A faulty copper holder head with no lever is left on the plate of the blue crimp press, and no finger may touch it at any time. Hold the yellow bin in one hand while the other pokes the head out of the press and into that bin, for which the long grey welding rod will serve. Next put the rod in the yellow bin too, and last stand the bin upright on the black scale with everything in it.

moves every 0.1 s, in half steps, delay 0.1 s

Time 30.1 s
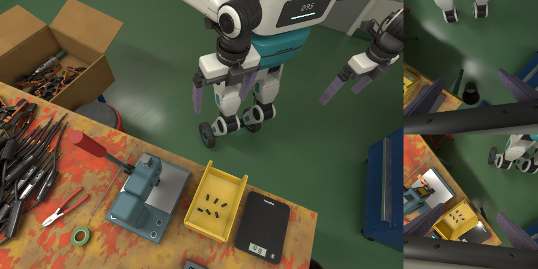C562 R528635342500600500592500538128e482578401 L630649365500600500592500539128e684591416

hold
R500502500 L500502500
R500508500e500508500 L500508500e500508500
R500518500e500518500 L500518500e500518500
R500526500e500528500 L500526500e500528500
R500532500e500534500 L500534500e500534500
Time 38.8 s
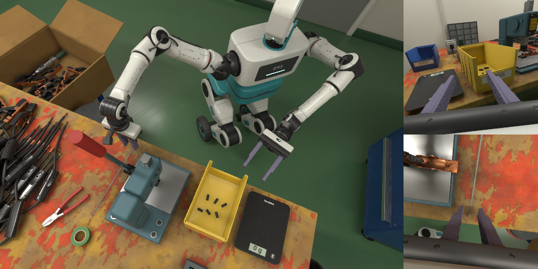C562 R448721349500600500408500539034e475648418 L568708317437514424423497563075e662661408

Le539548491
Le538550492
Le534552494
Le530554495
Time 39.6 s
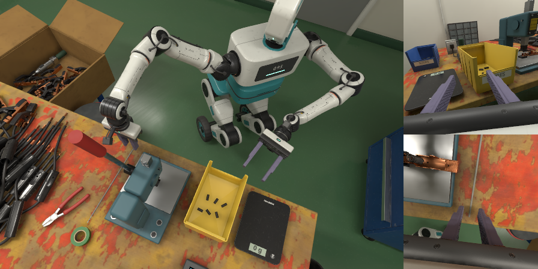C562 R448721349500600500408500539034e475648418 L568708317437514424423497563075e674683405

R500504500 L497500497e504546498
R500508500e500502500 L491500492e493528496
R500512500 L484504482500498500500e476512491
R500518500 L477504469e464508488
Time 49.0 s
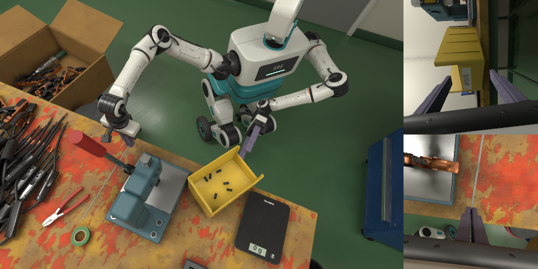C562 R448718349500600500408500539004e476646418 L563721339457502409497600503092e653679402

L478500460e487526496
L481500457e496536496
L482500458e496540496
L484500465e500542497
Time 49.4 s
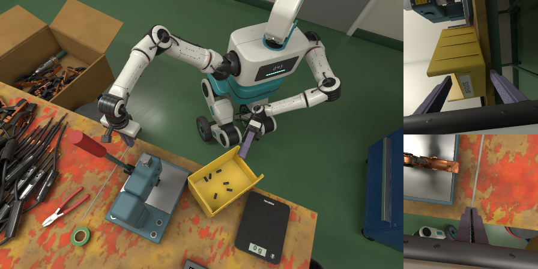C562 R448718349500600500408500539004e476647418 L558721331458500409500600500092e651686401

L488500472e501536499
L495502485500500500500e501524501
Le500508500
hold
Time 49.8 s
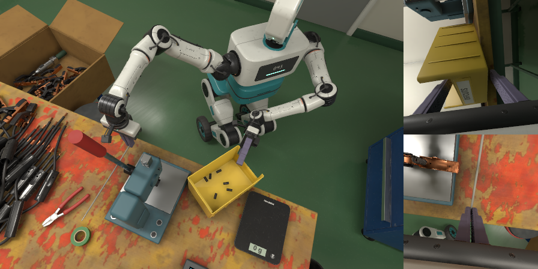C562 R448718349500600500408500539004e476646418 L555721326458501409500600501092e651692401

hold
L500500500500500500460
L500500500500500500460
L500500500500500500460
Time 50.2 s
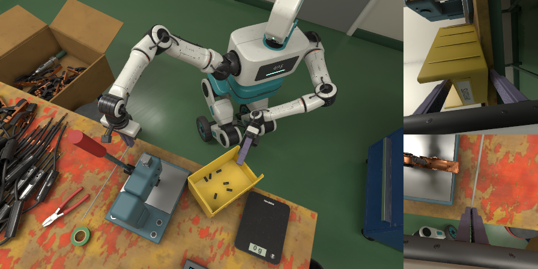C562 R448718349500600500408500539004e476646418 L555721326458500409500600500084e651691401

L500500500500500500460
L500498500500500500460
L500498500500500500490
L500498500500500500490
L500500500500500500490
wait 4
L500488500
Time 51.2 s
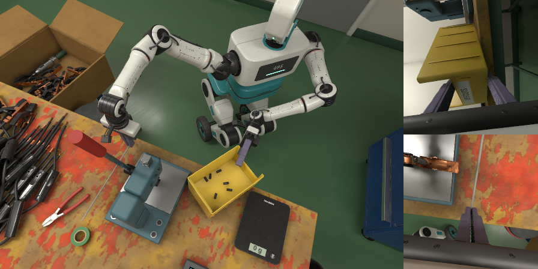C562 R448718349500600500408500539004e476646418 L555721326458500409500600500068e651691401

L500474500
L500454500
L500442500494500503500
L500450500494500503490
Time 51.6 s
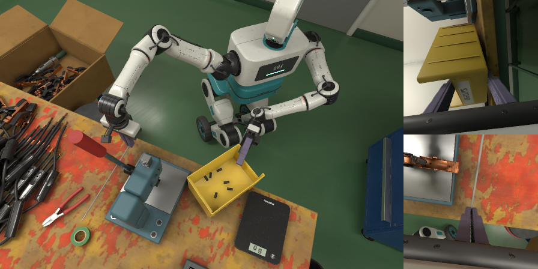C562 R448718349500600500408500539004e476646418 L555715326458502409501600502072e652686401

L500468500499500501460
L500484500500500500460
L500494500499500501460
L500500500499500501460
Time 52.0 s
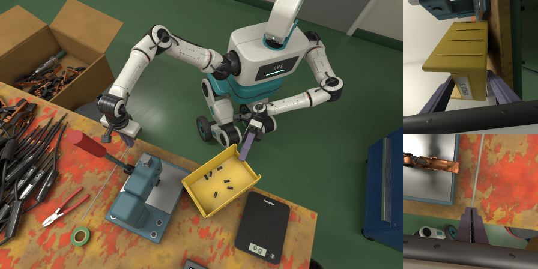C562 R448718349500600500408500539004e476646418 L555709326458501409500600501080e653683401

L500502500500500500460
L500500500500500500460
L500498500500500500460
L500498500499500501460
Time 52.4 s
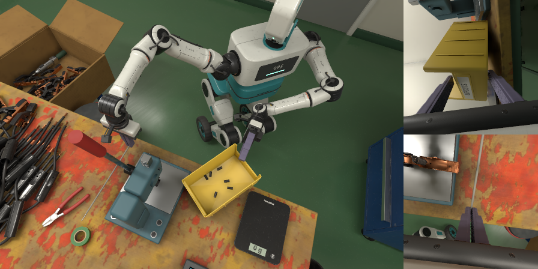C562 R448718349500600500408500539004e476646418 L555709326458501409500600501080e653683401

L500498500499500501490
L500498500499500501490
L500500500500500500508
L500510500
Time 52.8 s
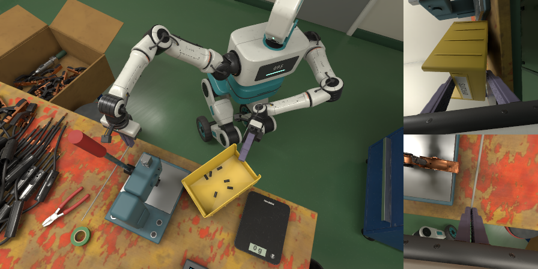C562 R448718349500600500408500539004e476646418 L555709326458501409500600501075e653683401

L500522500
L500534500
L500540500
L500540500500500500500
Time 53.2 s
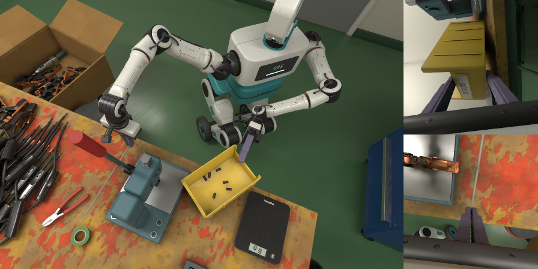C562 R448718349500600500408500539004e476646418 L555714326458500409500600500072e652688401

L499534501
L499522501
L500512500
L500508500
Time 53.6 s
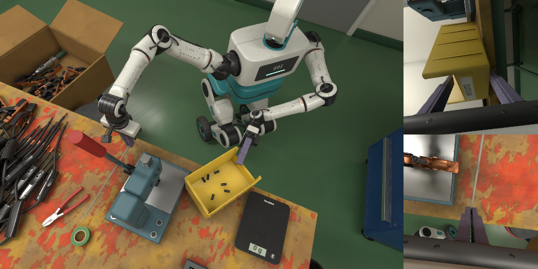C562 R448718349500600500408500539004e476646418 L555720326458500409500600500083e651691401

hold
hold
L496500496500502500500e500508500
L491500492e504514501
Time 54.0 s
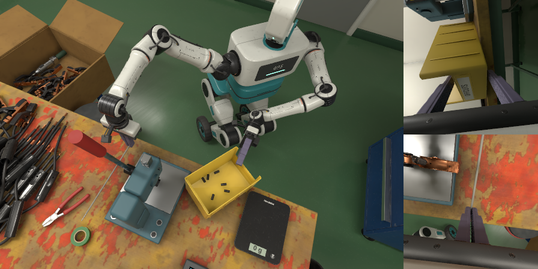C562 R448718349500600500408500539004e476646418 L555721326458500409500600500083e651692401

L491502489500502500500e504520501
L490500490500504500500e504518501
L494500494
hold
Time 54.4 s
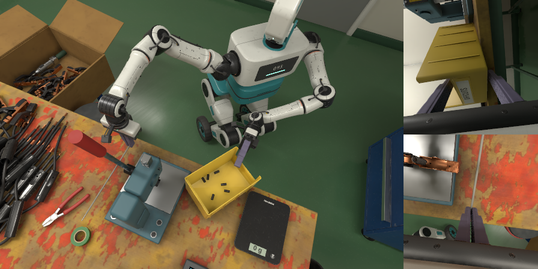C562 R448718349500600500408500539004e476646418 L553721323456500410500600500083e651695401

hold
hold
L500500500500500500460
L500500500500500500460
L500500500500500500460
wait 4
